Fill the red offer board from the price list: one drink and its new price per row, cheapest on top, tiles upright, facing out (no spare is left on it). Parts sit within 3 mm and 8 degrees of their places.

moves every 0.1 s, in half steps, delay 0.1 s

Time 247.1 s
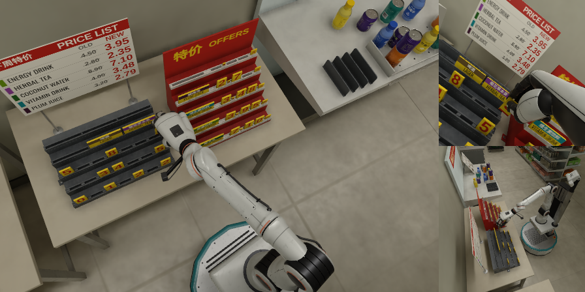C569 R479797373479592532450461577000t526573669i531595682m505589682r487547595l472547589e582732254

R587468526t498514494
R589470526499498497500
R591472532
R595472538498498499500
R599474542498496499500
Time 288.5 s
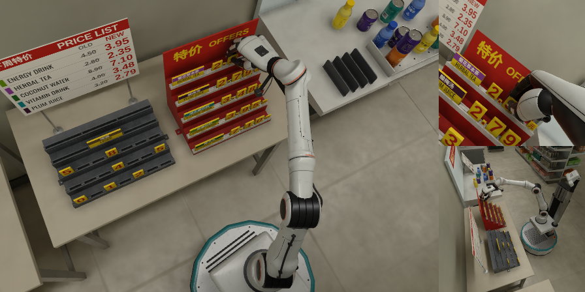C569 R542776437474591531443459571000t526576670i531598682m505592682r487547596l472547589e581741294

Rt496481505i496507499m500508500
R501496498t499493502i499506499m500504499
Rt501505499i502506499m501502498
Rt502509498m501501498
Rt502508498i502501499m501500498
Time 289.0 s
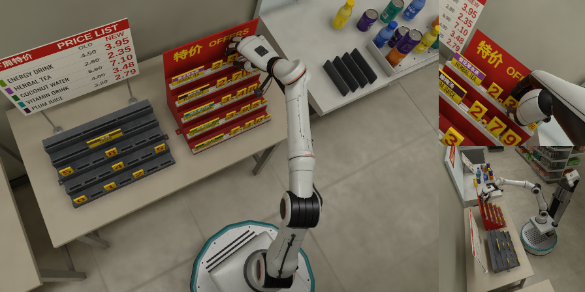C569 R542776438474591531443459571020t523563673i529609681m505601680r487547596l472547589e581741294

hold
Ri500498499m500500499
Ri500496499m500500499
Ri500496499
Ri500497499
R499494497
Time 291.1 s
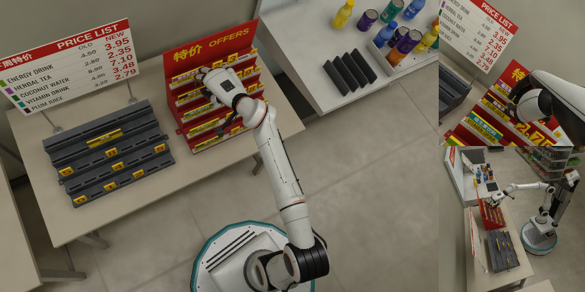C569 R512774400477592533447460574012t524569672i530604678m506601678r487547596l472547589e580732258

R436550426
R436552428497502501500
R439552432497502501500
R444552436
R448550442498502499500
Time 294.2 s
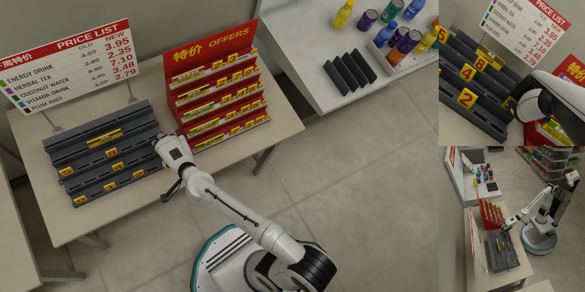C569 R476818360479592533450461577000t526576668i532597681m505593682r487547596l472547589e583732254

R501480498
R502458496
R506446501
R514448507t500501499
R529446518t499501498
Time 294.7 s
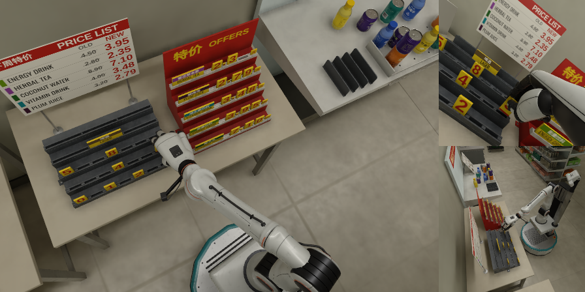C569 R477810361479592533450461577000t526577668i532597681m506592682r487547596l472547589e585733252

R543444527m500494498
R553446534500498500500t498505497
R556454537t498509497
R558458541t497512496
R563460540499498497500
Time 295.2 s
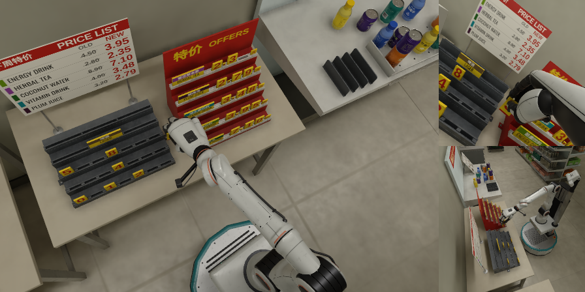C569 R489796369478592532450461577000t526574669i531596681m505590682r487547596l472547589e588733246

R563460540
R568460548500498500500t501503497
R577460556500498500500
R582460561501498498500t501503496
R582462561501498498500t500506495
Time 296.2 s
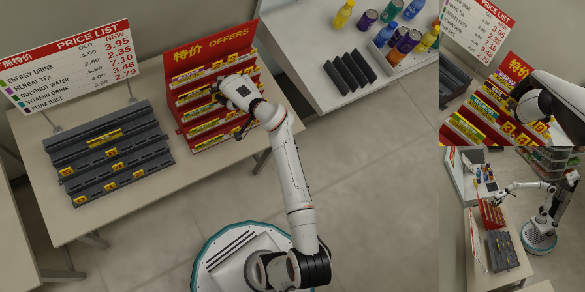C569 R529776400477593530445462575000t526575668i531596681m505590682r487547596l472547589e581732256

R574470577501498498500t500506499
R571470580
R565472579500498500500t499508498
R557474580t498509497
R549476578t497508496
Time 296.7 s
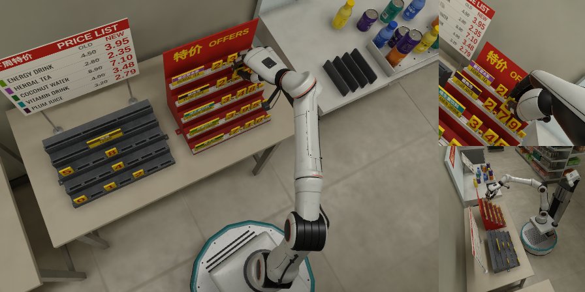C569 R548768422476593528443464573000t526576670i531597681m505591682r487547596l472547589e582735278

R533480571503500499500
R520486565
R505494555502500501500
R492498545502500501500
R489508528
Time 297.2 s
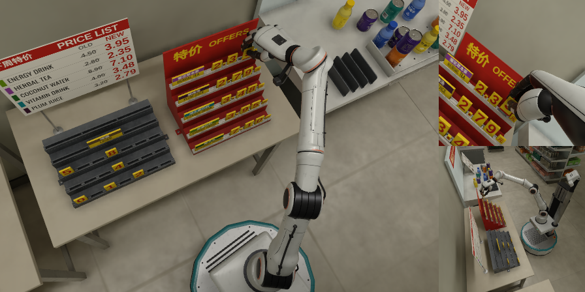C569 R555765440476593527442464573000t526576670i531598681m505592682r487547596l472547589e585745301

R494516508
R499516497
R500512496
R499508497
R499502497
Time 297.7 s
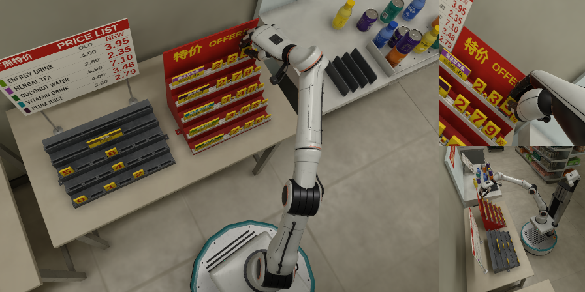C569 R553770443477593528442464573000t526576670i531598681m505592682r487547596l472547589e585747304

R499498497
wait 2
R499500497
R496502498503500499500
R495504497504502500500
R496506498
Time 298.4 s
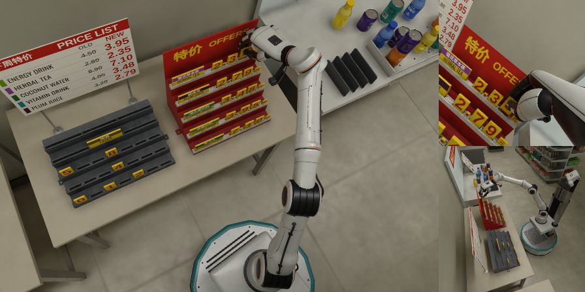C569 R553771443477593529442463573000t526576670i531598681m505592682r487547596l472547589e584747303

R499508497503500499500
R501510498
R499508497
R499508497504500502500
R500508496505500503500
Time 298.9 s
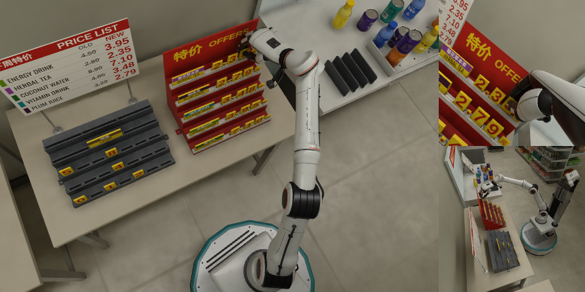C569 R552773443477592531442462572000t526576670i531598681m505592682r487547596l472547589e584745301

R502510496505500503500
R502512496504500502500
R502508496504500502500
hold
hold
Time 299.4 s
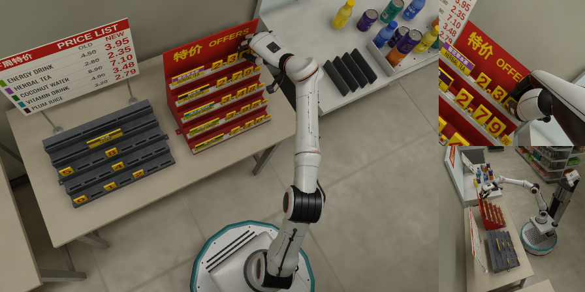C569 R553776443475590535443457570000t525576669i531598681m505592682r487547596l472547589e584744298

hold
Rt498487504i500503500m500507500
Rt497481505i500505500m500509500
Rt497480505i500506500m500509500
Rt499494501i500504499m500503499
Rt501507498i499504499m500500498
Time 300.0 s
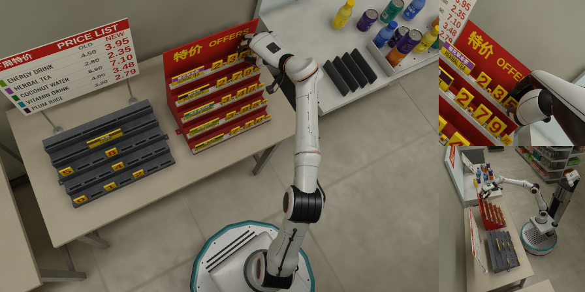C569 R553776443475590535443457570020t523560674i531602681m505600682r487547596l472547589e584744298

Rt502511498i499504499m500500498
Ri499502499m500501498
Rt501504499m500500498
Rt500502499i500499499
Ri500499499m500500499
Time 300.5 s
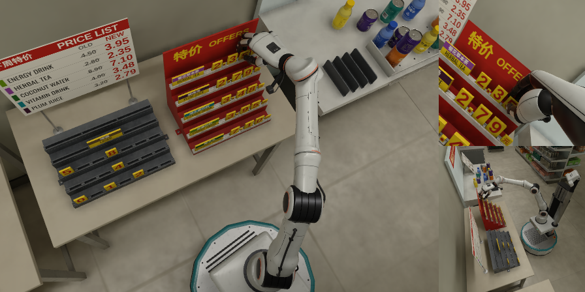C569 R552776443475590535443458570012t524569672i530605679m505600678r487547596l472547589e584744298

Ri500498499
hold
R501494498
R501478498
R500460496
R503446488
R508442479
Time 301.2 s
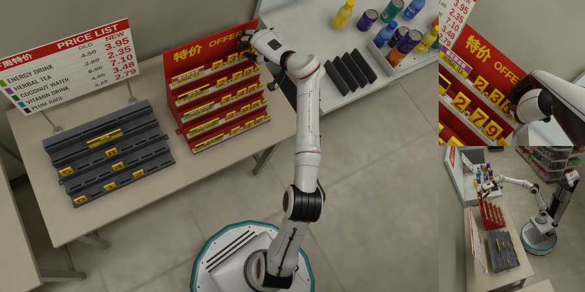C569 R553771443475591534443458570011t524570671i530604679m505600678r487547596l472547589e584744299

R515446458
R520454434
R524468416
R525480404
R527490404
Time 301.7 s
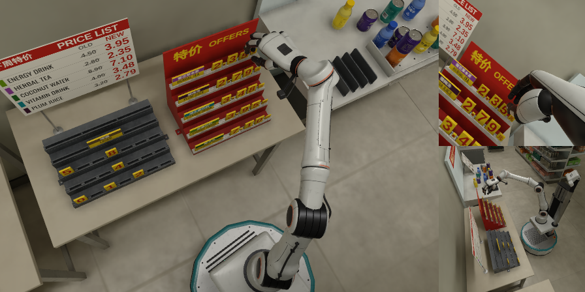C569 R558759428475590536443457570011t524570671i530604679m505600678r487547596l472547589e585738287

R524496412
R519500432
R512502450
R506502474
hold
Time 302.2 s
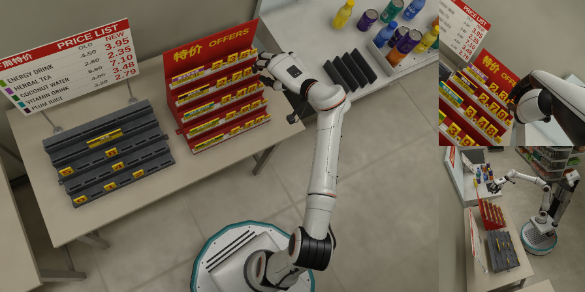C569 R563758409475590536444456570011t524570671i530604678m505600678r487547596l472547589e583733267

hold
hold
hold
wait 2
R500500500
hold
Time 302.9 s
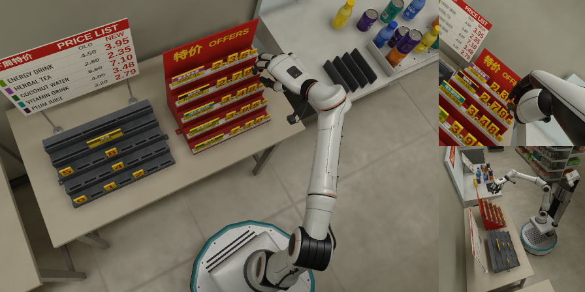C569 R563759409475590535443457570011t524570671i530604678m505600678r487547596l472547589e583733267

hold
hold
Rt499481504i499514501m501509500
Rm501511501
Rt499481503i499514500m501511501
Rt498482502i500512499m500512501
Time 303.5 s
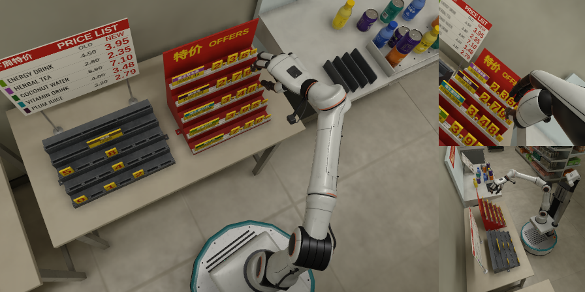C569 R563759409475590535443457570039t523553675i529617680m506610679r487547596l472547589e583733267

Ri501512499m500511500
Ri501510499m500510500
Rm500510499
Rm500510499
hold
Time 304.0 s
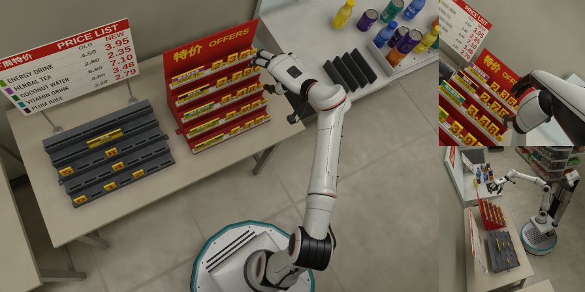C569 R563759409475590535443457570070t521538677i530631678m506626679r487547596l472547589e583733267

hold
hold
hold
hold
hold
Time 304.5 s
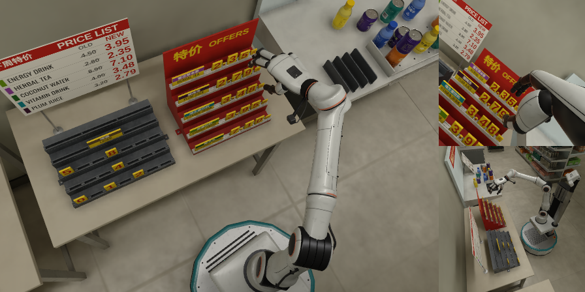C569 R563759409475590535443457570073t521537677i530631678m506631678r487547596l472547589e583733267

hold
hold
hold
hold
hold
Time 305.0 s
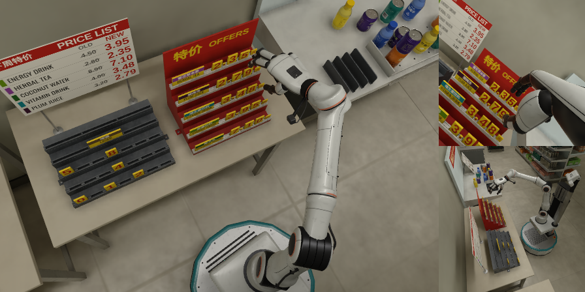C569 R563759409475590535443457570073t521537677i530631678m506631678r487547596l472547589e583733267

done
